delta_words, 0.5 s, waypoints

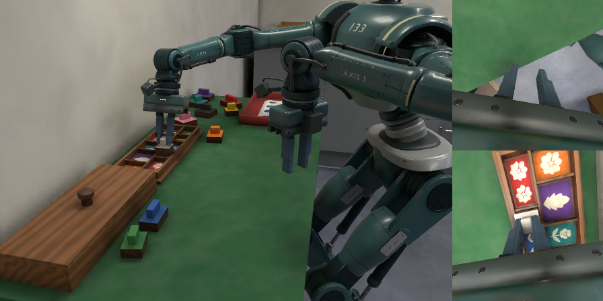R -164 424 1055, -7 96 -26, -97 -1 24, 15. L 135 350 748, 0 100 1, 81 -1 59, 31. Base. Camera 490, 0 40 92, 100 0 0

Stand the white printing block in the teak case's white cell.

R right 1 down 13 tipaway 0 close 15 L cw 1 open 1 B499500500
